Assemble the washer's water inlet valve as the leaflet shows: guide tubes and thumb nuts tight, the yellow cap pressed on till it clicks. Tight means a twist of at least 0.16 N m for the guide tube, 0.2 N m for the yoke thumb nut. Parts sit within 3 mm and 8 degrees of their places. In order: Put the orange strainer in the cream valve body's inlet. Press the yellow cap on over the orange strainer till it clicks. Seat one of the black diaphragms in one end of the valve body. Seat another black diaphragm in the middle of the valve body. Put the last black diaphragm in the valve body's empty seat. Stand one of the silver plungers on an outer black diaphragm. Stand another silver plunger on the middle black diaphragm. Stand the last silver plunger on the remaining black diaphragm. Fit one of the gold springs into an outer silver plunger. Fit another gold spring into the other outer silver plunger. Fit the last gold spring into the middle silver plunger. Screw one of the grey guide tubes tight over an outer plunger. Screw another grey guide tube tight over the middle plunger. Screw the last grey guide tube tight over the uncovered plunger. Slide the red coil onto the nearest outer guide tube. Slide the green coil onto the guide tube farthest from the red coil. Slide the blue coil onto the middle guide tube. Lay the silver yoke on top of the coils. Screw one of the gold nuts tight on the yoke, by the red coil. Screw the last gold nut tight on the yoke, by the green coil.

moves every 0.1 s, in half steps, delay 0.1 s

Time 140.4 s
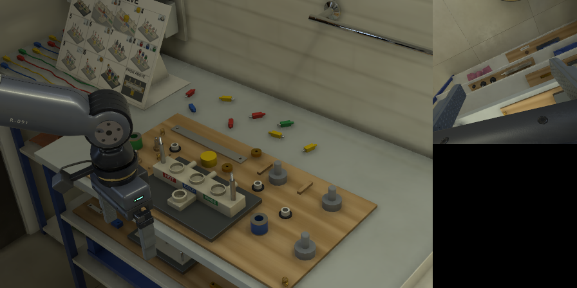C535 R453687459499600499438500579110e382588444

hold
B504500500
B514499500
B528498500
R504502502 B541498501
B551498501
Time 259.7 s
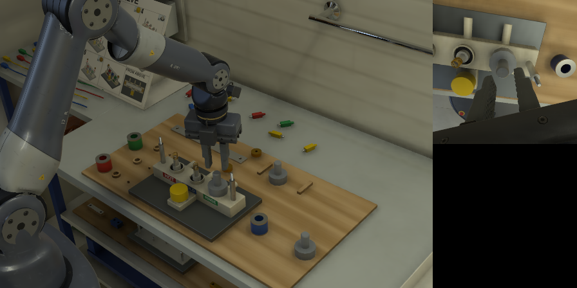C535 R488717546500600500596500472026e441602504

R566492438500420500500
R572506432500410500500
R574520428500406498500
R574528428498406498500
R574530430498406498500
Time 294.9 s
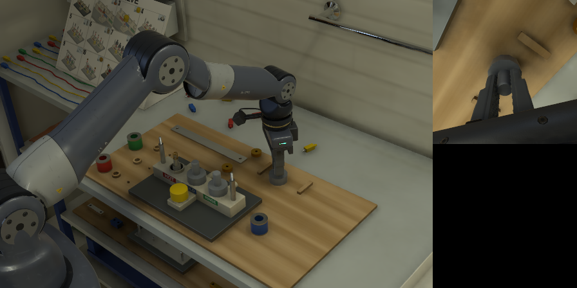C535 R522741568500600500485500599017e466639522

R496472498500496500500
R480456499500480500500
R458448500500462500500
R430448500500438500500
R410454501500418500500
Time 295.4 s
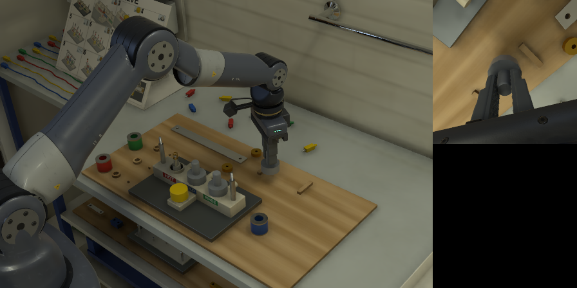C535 R517732568500600500470500595017e462632520

R402456503500410500500
R402458501498410500500
R400458500498408500500
R402458501500410500500
R400458500500408500500
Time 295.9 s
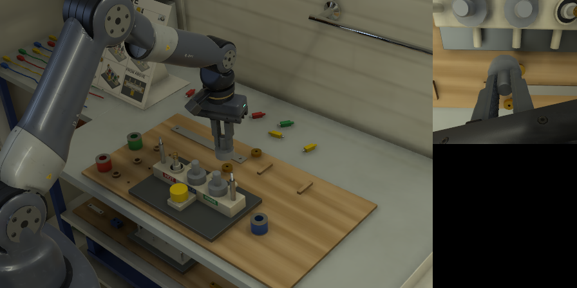C535 R489720569501600500406500534017e445613517

R400462500500408500500
R410476501498416502500
R422494500498428502500
R450520499500452500500
R472534498502474500500
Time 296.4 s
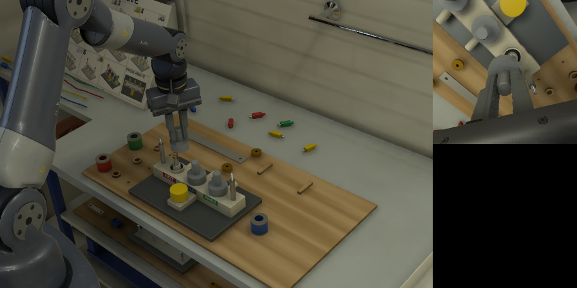C535 R466713569500600499407500463017e430603514

R490526499
R498508500500498500500
hold
hold
R500500496
R500506496
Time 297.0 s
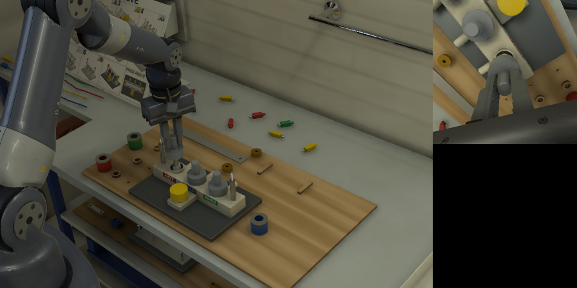C535 R463719569500600500412500452017e430604516

R500510496
R500510496
R500508498
R500508498
R500510498
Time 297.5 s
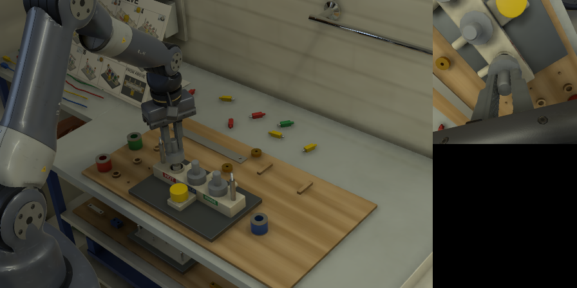C535 R463721569500600500412500452017e431605517

R500510498
R500510498
R498510498
R498510498
R500508498
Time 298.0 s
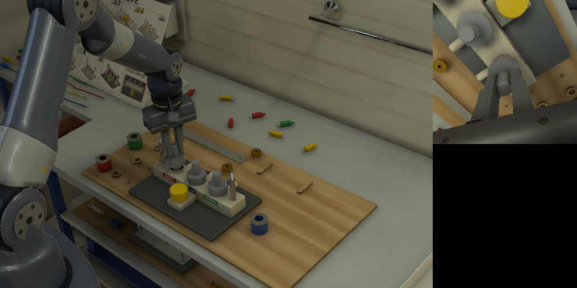C535 R463724569500600500412500452017e432606518

R500508498
R500506498
R500506498
R500508498
R500506498
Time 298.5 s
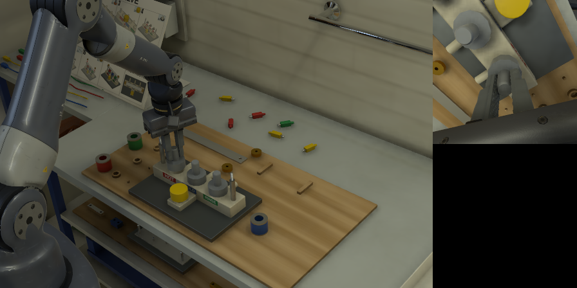C535 R463727569500600500412500452017e432607519

hold
hold
R498500498500548500500
R498500498500598500500
R498500498500612502500
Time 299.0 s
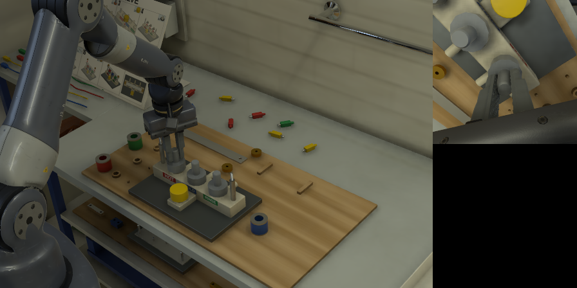C535 R463728569500600500406500466017e433608520

R498500498502614502500
R498500498502616502500
R498500498500616502500
R498500498502616502500
R498500498502614502500
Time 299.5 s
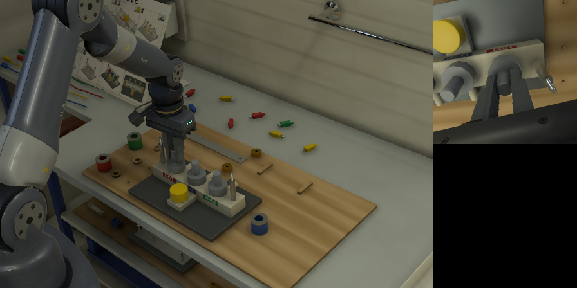C535 R463728569500600499427501568017e433608520

R498500498502616502500
R498500498502618502500
R498500498502616502500
R498500498502616502500
R498500498502614502500
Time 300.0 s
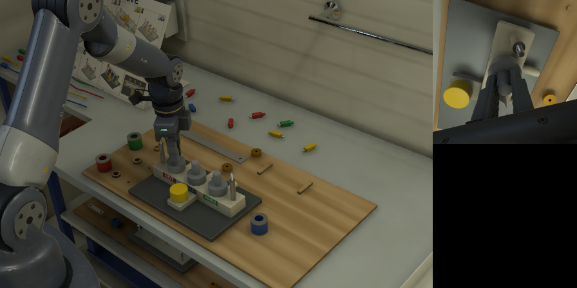C535 R463728569501600499527501596017e433608520

R498500500502616502500
R498500500502616502500
R498500500502616500500
R498500500502616500500
R498500500504610500500
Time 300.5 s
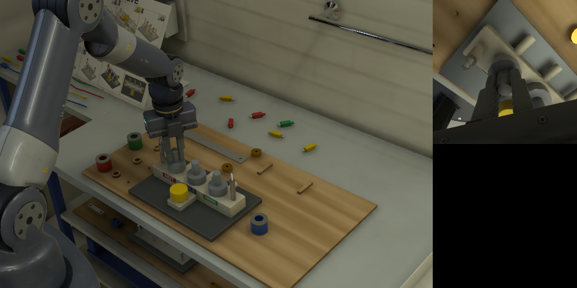C535 R463728569500600499598500520017e433608520

R498500500502566500500
R498500498502524500500
hold
hold
R500498498
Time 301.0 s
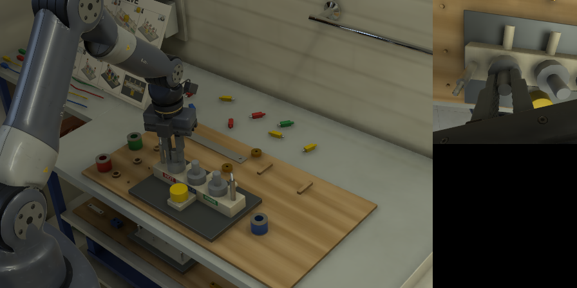C535 R463728569500600499595500468017e433608520

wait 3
R500498498500500500510
R498498498500500500509
hold
hold
R500500498502482500500
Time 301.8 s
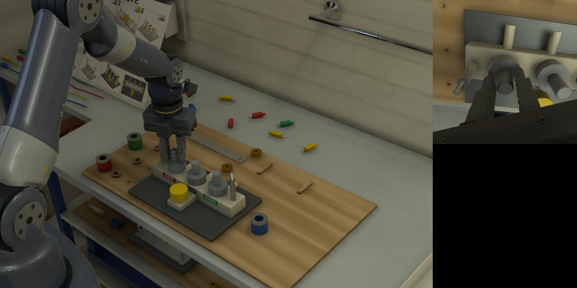C535 R462728569500600499595500468026e433608520

R500500500502438500500
R500500500500402500500
R500500498500390498500
R500498498500388498500
R500498498500388500500
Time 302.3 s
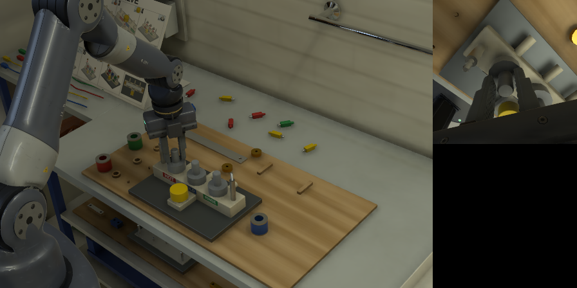C535 R463728569500600500595500531026e433608520

R500498498500388500500
R500498498500388500500
R500498498500388498500
R500500498500386498500
R500498498500388500500
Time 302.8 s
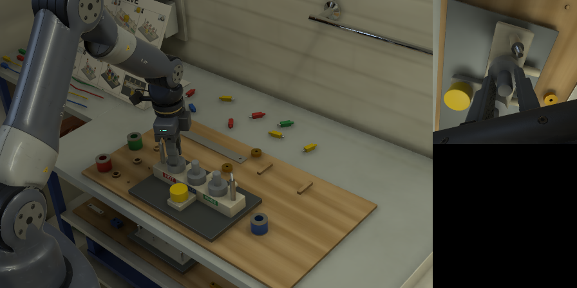C535 R463728569500600500519500598026e433608520

R500498498500388500500
R500498498500388498500
R500500498500388498500
R498500498500386500500
R500498498500386500500
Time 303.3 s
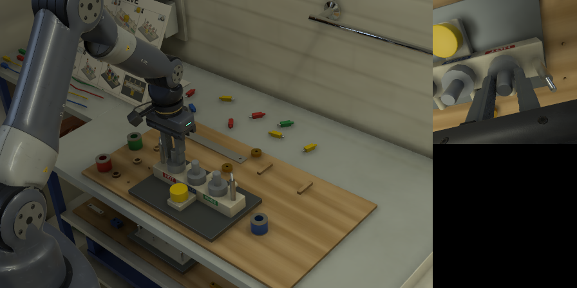C535 R463728569500600500423500564026e433608520

R500498498500388498500
R500498498500386498500
R500498498500386498500
R500498498500386498500
R500500498500388498500
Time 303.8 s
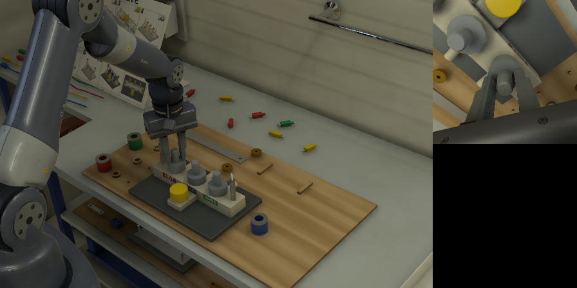C535 R463728569500600500412500453026e433608520

R498500498500388500500
R500498498498386500500
R500498498500388498500
R500498498500406498500
R500498498500450500500
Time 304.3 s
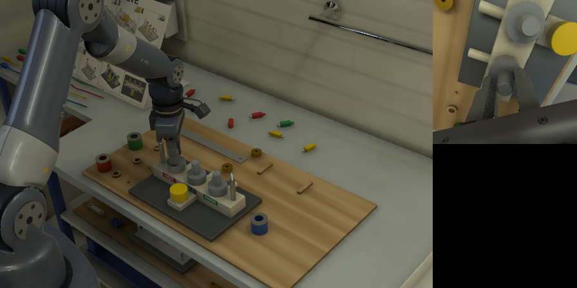C535 R463728569500600500497500400026e433608520

R500498498500484500500
hold
hold
R498500498502502500474
hold
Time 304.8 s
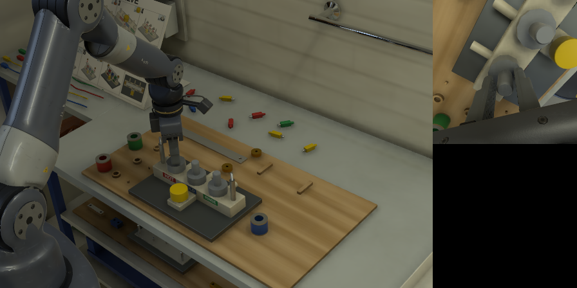C535 R463728569500600500511500401025e433608520

R500498498500500500500
hold
R500498498500518500500
R500498500500562500500
R500498498500598500500
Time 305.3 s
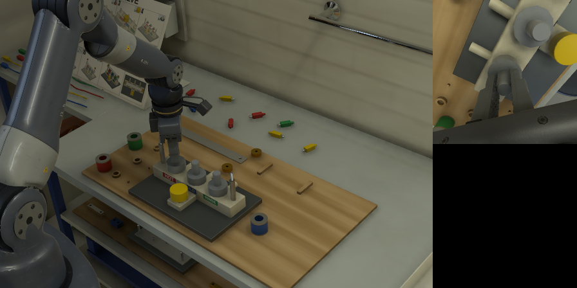C535 R463728569500600500499500400017e433608520

R500498498502612502500
R500498498502612502500
R500498498502610502500
R500498498502612502500
R500498498502614502500
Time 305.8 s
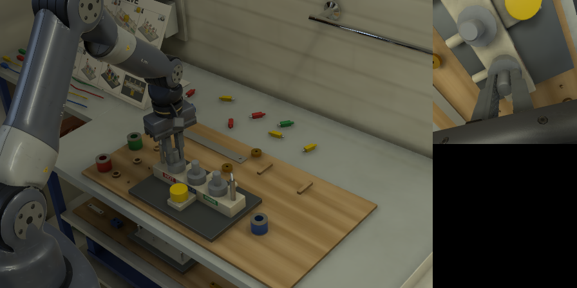C535 R463728569500600499413500451017e433608520

R500498498502614502500
R498498498502612502500
R498498498502610502500
R498498498502612502500
R498498498502612500500
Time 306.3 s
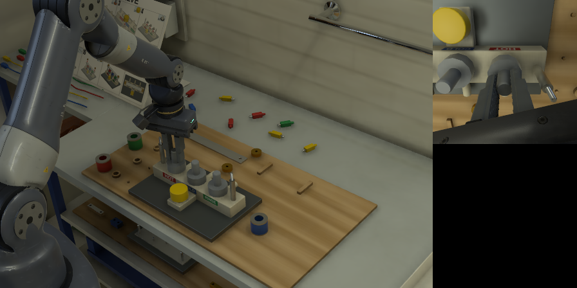C535 R463728569500600499415501553017e433608520

R498498498502614500500
R498498498502612500500
R498498498502612500500
R498498498502612500500
R498498500502614500500
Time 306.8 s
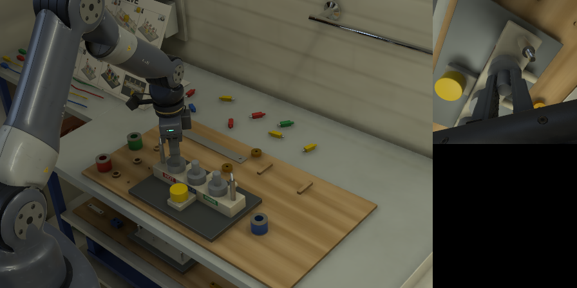C535 R463729569500600499506501600017e433608520

R498498500502612500500
R498498500502612500500
R498498500502614500500
R498498500502614500500
R498498500502612500500
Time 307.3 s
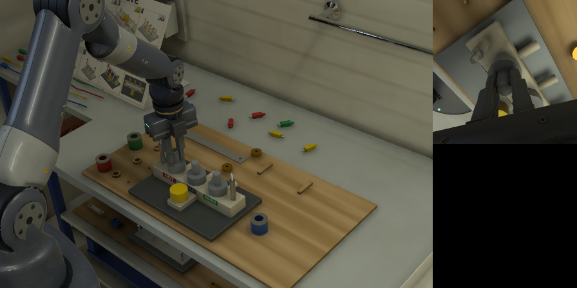C535 R463729569500600499591501542017e433608520

R498498500502612500500
R498498500502594500500
R500498500502552500500
hold
hold
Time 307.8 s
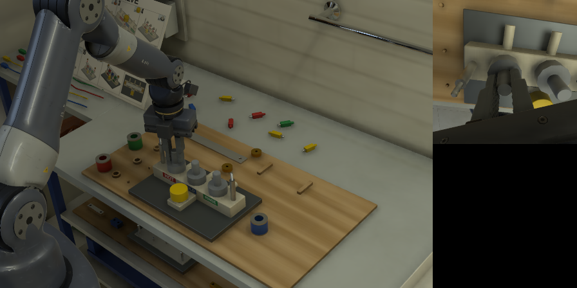C535 R463729569500600499595500468017e433608520

R500498500502500498510
R500498500502500500509
hold
hold
R500498498500496498500
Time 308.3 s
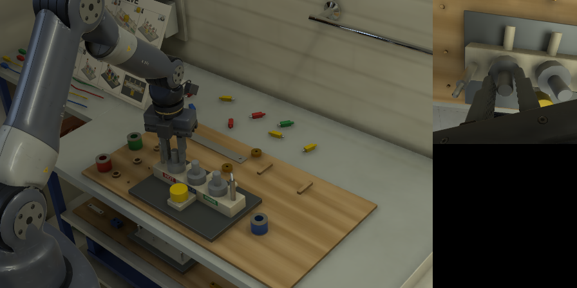C535 R463729569499600500595500468026e433608520

R500498498500462498500
R498498498500418500500
R498500498500394500500
R500500498500388500500
R500498498500388498500
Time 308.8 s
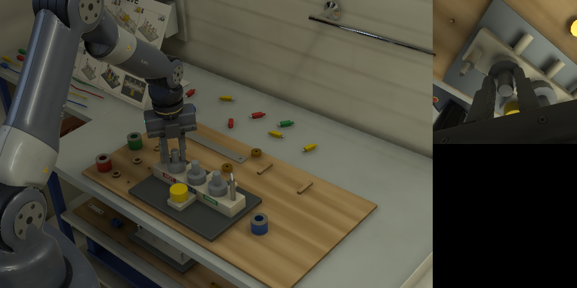C535 R463729569500600500598500520026e433608520

R500498498500388498500
R500498498500388500500
R500498498500388500500
R500498498500388500500
R498498498500388500500
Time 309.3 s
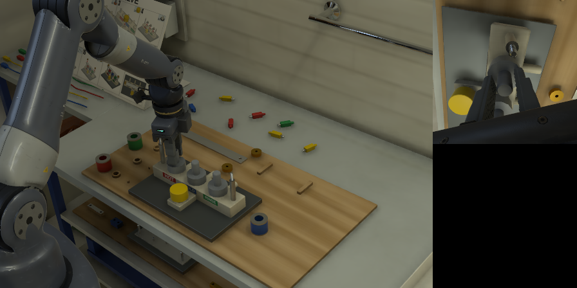C535 R463729569500600500519500598026e433608520

R500500498500388498500
R500500498500388498500
R500498498500388500500
R500498498500388500500
R500498498500388498500
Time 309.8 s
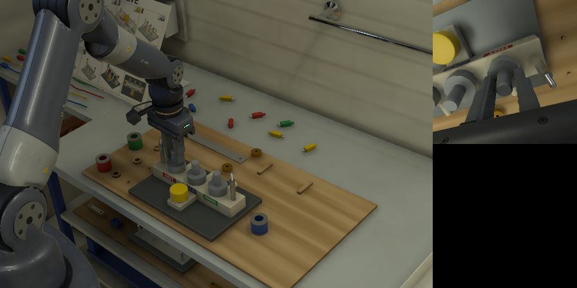C535 R463729569500600500423500564026e433608520

R500498498500388498500
R500498498500386500500
R500500498500388500500
R500500498500388498500
R498498498500388498500
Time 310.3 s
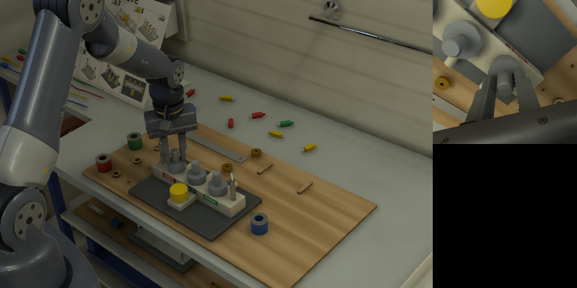C535 R463729569500600500407500464026e433608520

R498498498500390498500
R500498498500388498500
R500498498500388500500
R500498498500392500500
R500500498500428498500
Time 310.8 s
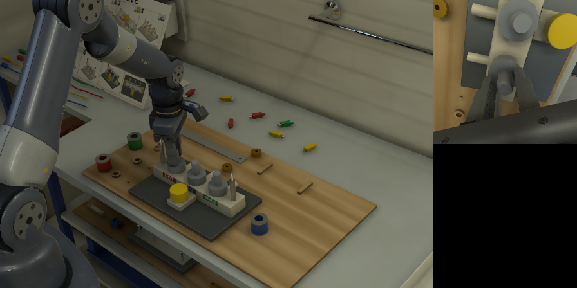C535 R463729569500600500487500401026e433608520

R500498498500472498500
R500498498500494500500
hold
R500500498500500500474
hold
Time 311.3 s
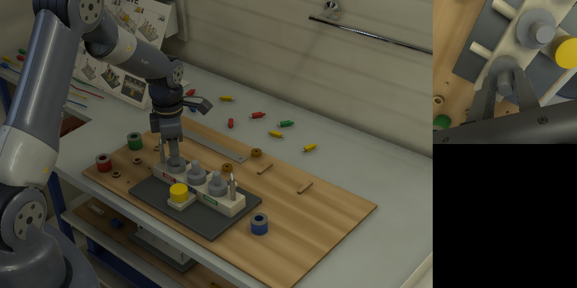C535 R463729569500600500510500400026e433608520

hold
hold
R500498498502504500500
R500498498502540500500
R500498498500584502500
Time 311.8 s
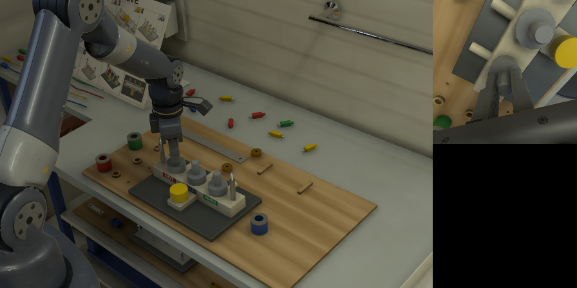C535 R463729569500600500509500400017e433608520

R498498498502606502500
R498498498502610500500
R498498498502612502500
R498498498502612502500
R498498498502612502500
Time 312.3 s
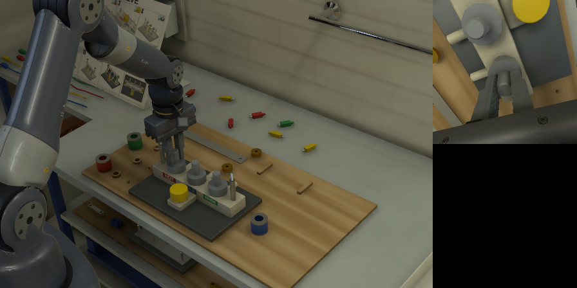C535 R463729569500600499425500434017e433608520

R498498498502614502500
R498498498502614502500
R498498498502612502500
R498498498502612500500
R498498498502614500500
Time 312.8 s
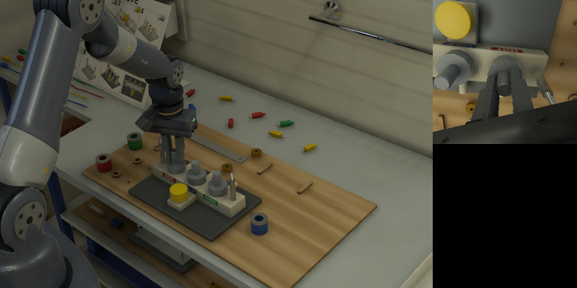C535 R463729569500600499410501544017e433608520

R498498498502612500500
R498498498502610500500
R498498498502614500500
R498498500502612500500
R498498500502612500500
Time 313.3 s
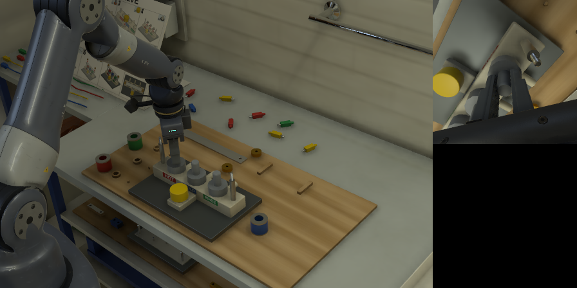C535 R463729569500600499495501600017e433608521

R498498500502614500500
R500498500502614500500
R500498500502612500500
R498498500502612500500
R498498500502610500500
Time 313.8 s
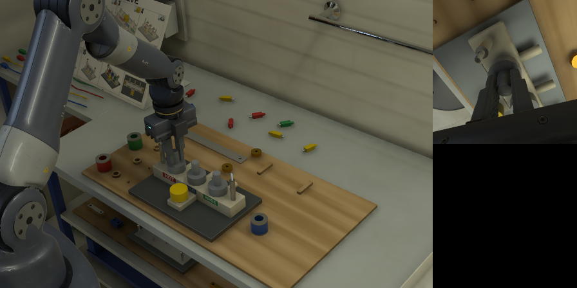C535 R463729569500600499586501552017e433609521

R498498500502612500500
R500498500502610500500
R500498500502574500500
hold
hold
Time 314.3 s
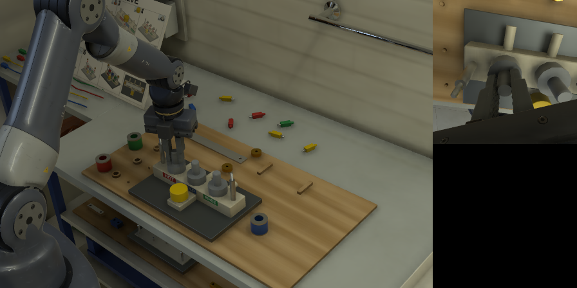C535 R463729569500600499595500469017e433609521

hold
R500498500502502498510
R500498500502502498509
R498498498502500500500
hold
R500498498500482500500
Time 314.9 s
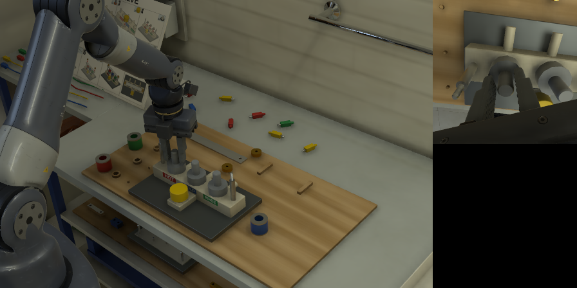C535 R463729569500600500595500468026e433608520

R500498498500438500500
R500498498500402498500
R500498498500390498500
R500500498500386500500
R500500498500388500500
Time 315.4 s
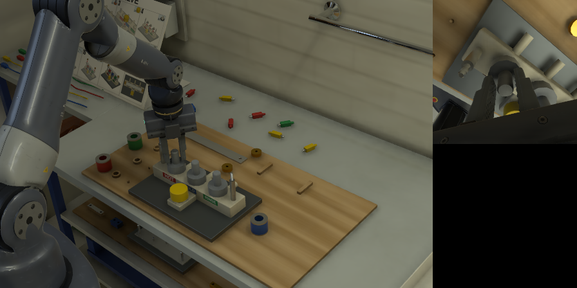C535 R463729569500600500595500530026e433608520

R500498498500390500500
R500498498500388498500
R500498498500388498500
R498498498500386500500
R500498498500386500500
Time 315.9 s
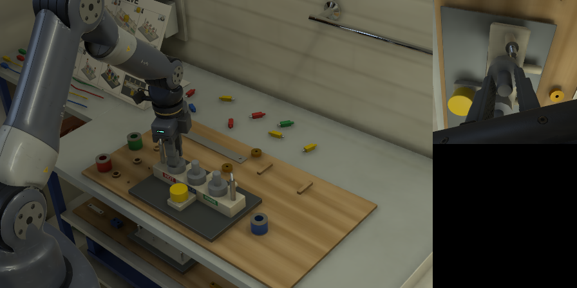C535 R463729569500600500530500595026e433608520

R500500498500388500500
R500500498500388500500
R500498498500388498500
R500498498500388498500
R498498498500388498500
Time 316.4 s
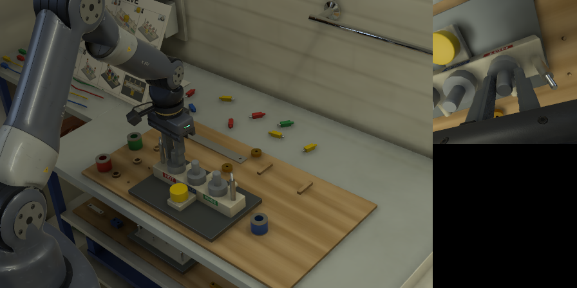C535 R463729569500600500423500564026e433608520

R500498498500388500500
R500498496500388500500
R500500496500388498500
R500498498500388498500
R500498498500386498500
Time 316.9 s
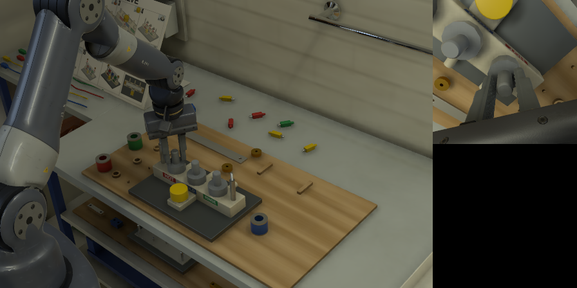C535 R463729569500600500407500463026e433608520

R500498498500388500500
R498498498500390500500
R500500498500388498500
R500500498500404498500
R500498498500448500500
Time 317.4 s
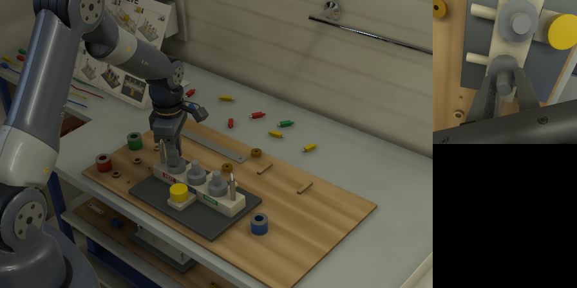C535 R463729569499600500477500403026e433608520

hold
hold
R500498498500500500474
hold
hold
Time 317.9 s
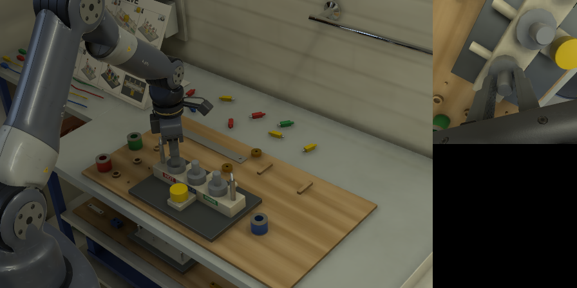C535 R463729569500600500511500401021e433608520

R498500498
R498500498500504500500
R498500498500540500500
R500500498502584500500
R500500498500606500500
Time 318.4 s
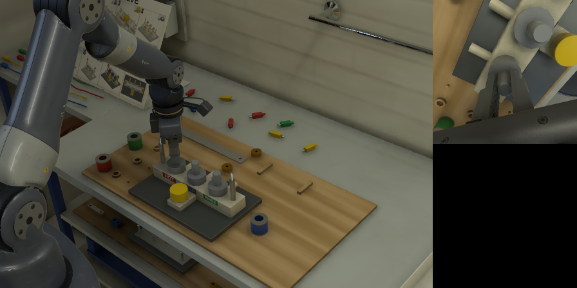C535 R463729569500600500498500400017e433608520

R500500498500610500500
R498500498502612500500
R498500498502612500500
R498500498502612502500
R498500498502612502500
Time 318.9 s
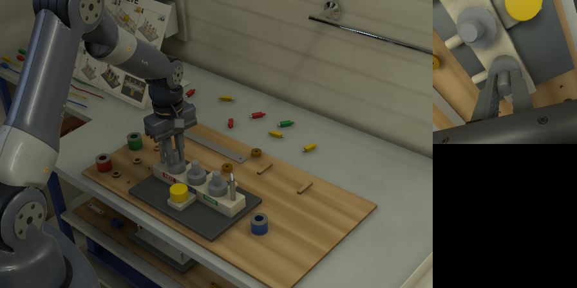C535 R463729569500600500419500442017e433608520

R498500498502610502500
R498500498502612502500
R498500498502614502500
R500500498502614502500
R500500498502612502500
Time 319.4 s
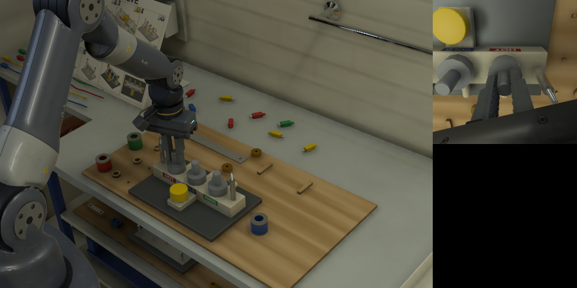C535 R463729569500600499415501553017e433608520

R498500498502612502500
R498500498502612500500
R498500498502612500500
R500500498502614502500
R500500498502612502500
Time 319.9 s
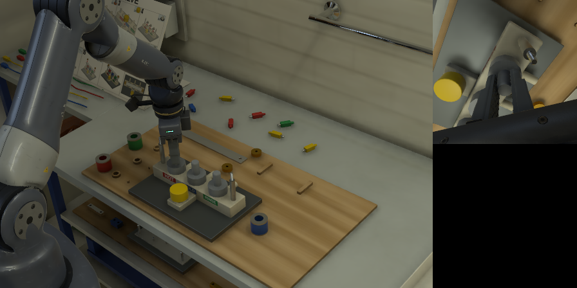C535 R463729569500600499505501600017e433608521

R500500498502612500500
R498500498502610500500
R498500498502592500500
R500500498502568500500
R500500498502556500500
